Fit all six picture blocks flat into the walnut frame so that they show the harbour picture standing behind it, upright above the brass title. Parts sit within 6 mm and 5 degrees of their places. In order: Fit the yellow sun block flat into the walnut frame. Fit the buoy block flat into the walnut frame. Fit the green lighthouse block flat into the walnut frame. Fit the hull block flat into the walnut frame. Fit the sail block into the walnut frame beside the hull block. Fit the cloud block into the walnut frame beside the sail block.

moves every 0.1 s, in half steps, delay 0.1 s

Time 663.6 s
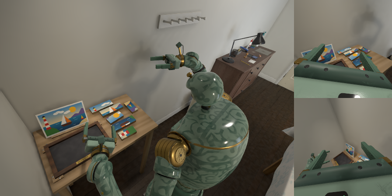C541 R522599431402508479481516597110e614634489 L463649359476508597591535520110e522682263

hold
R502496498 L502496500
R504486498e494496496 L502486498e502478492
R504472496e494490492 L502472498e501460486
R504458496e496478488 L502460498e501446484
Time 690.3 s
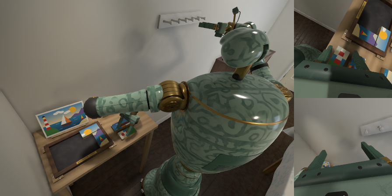C541 R582554469411507544545517588110e685599448 L488694386463582456421497561066e461620360

L539514533506540488500
L525508519504526492500
L510504510502512496500
L504502504
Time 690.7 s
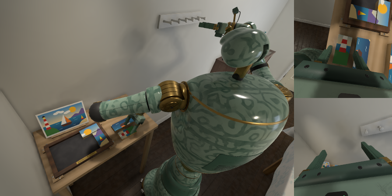C541 R582554469411507544545517588110e685599448 L495697392459586469439500579066e465629363

hold
hold
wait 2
L498506498502500500500
L494512496
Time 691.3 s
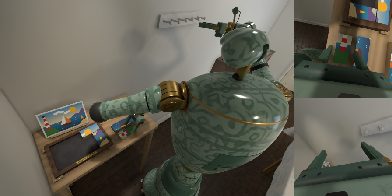C541 R582554469411507544545517588110e685599448 L495697392460586470440500580066e465630363

L492520494
L490524494500498502500
L492526494
L492522494
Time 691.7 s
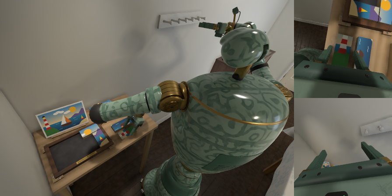C541 R582554469411507544545517588110e685599448 L493702391459586470439499579066e465630361

L494516494
L496512496
hold
L500502498502502500460
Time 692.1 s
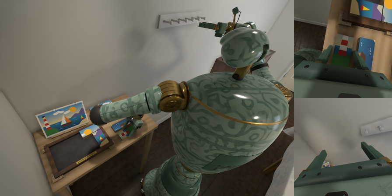C541 R582554469411507544545517588110e685599448 L492705390459586470439499579066e466631360

L500500500502502500460
L500500498500500500460
L500500500500498500490
L500498500500500500490
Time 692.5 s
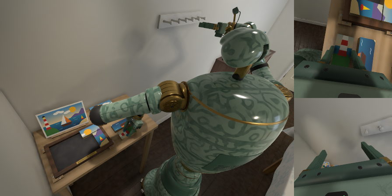C541 R582554469411507544545517588110e685599448 L492705390459586470439498580054e466631360

L500492500500500500490
L498480498
L486462495500504500500
L468448489498510502500
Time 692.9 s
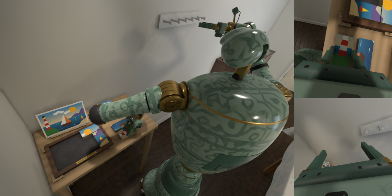C541 R582555469411507544545517588110e685599448 L492703390459586471439498580054e465630360

L437452478496516502500
L409464469496524504500
L389478464498530506500
L381484462498534506500
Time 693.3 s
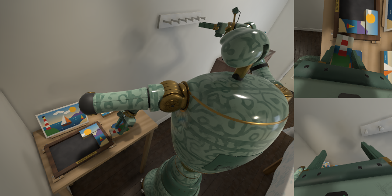C541 R582554469411507544545517588110e685599448 L477694385453585475451499587054e459612357

L377488460498536506500
L379490460498538504500
L380490458500540504500
L382492456500542504500
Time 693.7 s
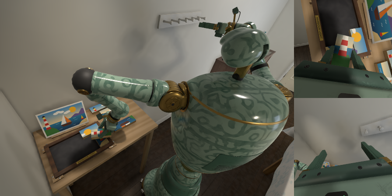C541 R582555469411507544545517588110e685599448 L451692377445582488476499597054e459585358

L386494454500544504500
L388494452502546502500
L398496446502552502500
L410498443500556500500
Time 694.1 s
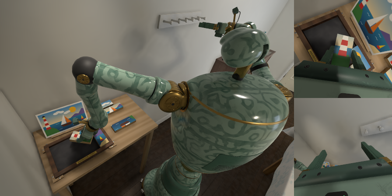C541 R582555469411507544545517588110e685599448 L427690367442581506509498600054e461574358

L430502442500554498500
L448504444498552496500
L462508443496552496500
L470512437494558496500
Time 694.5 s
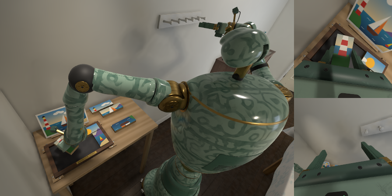C541 R582554469411507544545517588110e685599448 L413691355450583527546499589054e461576350

L482518439494558494500
L492522448494546492500
L499518466496530494500
L501512484498514498500
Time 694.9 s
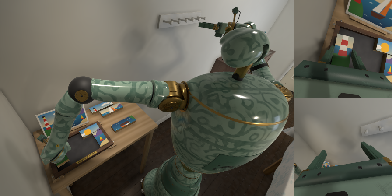C541 R582554469411507544545517588110e685599448 L409695344466586538574499567054e460586348

L500506494
L500502498
hold
hold
L500498500500502500500
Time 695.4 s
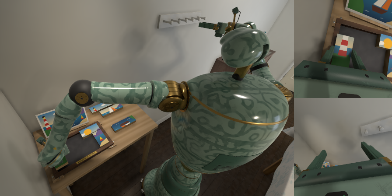C541 R582554469411507544545517588110e685599448 L409696342468586539577499564054e459590348

hold
hold
L504500502496502498500
L504500504494502496500
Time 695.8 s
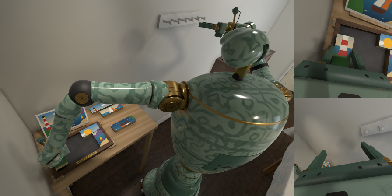C541 R582554469411507544545517588110e685599448 L409696342468586539577499564054e459590348

L504502502
L502504500
L502510500
L500514500
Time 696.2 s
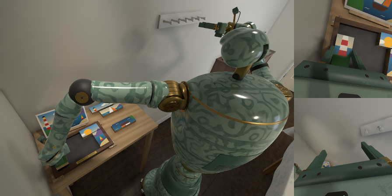C541 R582555469411507544545517588110e685599448 L410697343470588537578500563054e459589348

L500518500
L500518498
L500516494
L500514492
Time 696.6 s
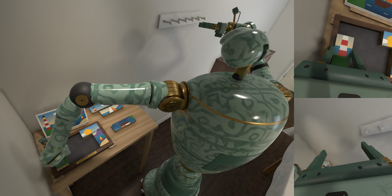C541 R582554469411507544545517588110e685599448 L410700343470588537578500563054e459593349

L500512492
L500508494
L500504496
hold
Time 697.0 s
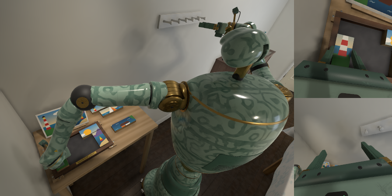C541 R582555469411507544545517588110e685599448 L410703342470588537578499563054e459596349

hold
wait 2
L500500498500502500516
hold
hold
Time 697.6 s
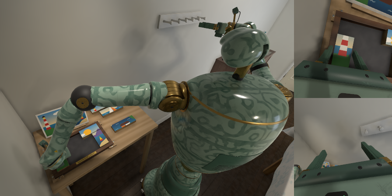C541 R582555469411507544545517588110e685599448 L410703342470588538578499563070e459596349

hold
L500496502
L502488502500502500500
L510478514502506502500
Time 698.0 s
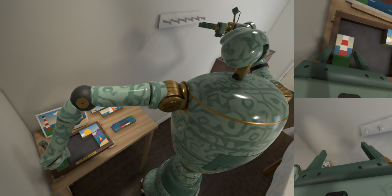C541 R582555469411507544545517588110e685599448 L410703342470588538578499563070e459596349

L525468531508516506500
L544464556514528509500
L563470580520540511500
L577478595526548511500
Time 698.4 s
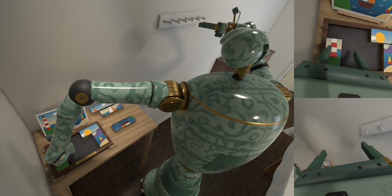C541 R582554469411507544545517588110e685599448 L416697350472584547586500551070e459589348

L586484601528552511500
L592486601528554509500
L596490599526556505500
L598492597524558501500
